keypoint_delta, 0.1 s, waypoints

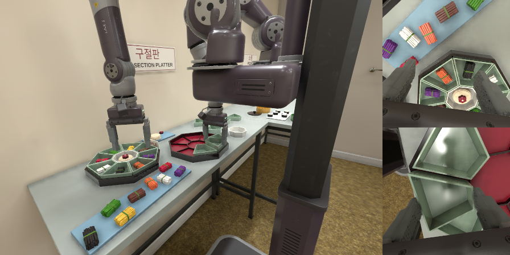R 95 312 719, 0 100 0, -84 0 54, 80. L -197 223 498, 0 100 0, -100 0 -9, 91. Base. Camera 372, -1 33 94, 100 4 0

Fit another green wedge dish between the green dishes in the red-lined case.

R501516500493501505502499497 L501500500498499500498501498 B500499500
